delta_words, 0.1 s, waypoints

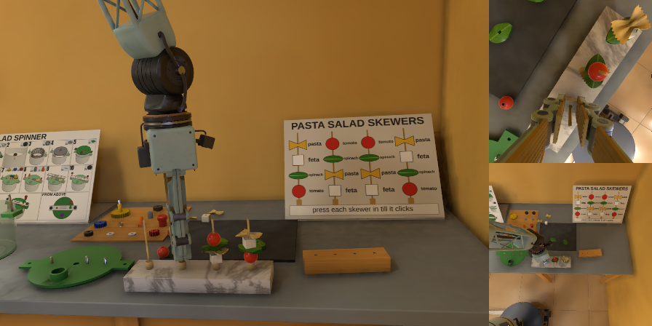R -148 322 759, 0 100 0, 29 0 -96, 20. Base. Camera 404, -1 21 98, 100 6 0

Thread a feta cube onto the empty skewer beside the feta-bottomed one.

R down 5 tipaway 0 close 20 B500500500
